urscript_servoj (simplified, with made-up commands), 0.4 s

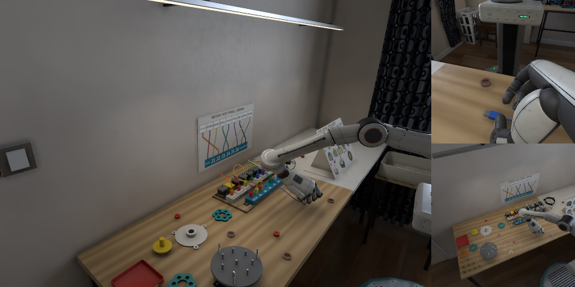R joints -20 73 48 -138 -136 88, 597 103 31, -4 -55 -84, -100 7 0, 12, tips 25 43 155, 25 90 156, 9 61 105, -14 57 94, -31 55 84. Torso joints 536. Base. Camera 273 1262 717, 57 -74 -35, -79 -61 1
servoj([-0.3536, 1.2701, 0.8291, -2.4107, -2.3745, 1.5296])
rq_move(233)
set_thumb([0.025, 0.043, 0.155])
set_index([0.025, 0.090, 0.156])
set_middle([0.009, 0.061, 0.105])
set_ring([-0.014, 0.057, 0.094])
set_little([-0.031, 0.055, 0.084])
set_torso([0.536])
set_base([0.000, 0.000, 0.0000])

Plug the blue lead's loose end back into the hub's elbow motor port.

servoj([-0.3405, 1.3082, 0.8188, -2.4561, -2.3221, 1.4862])
set_thumb([0.025, 0.043, 0.154])
set_little([-0.030, 0.055, 0.084])
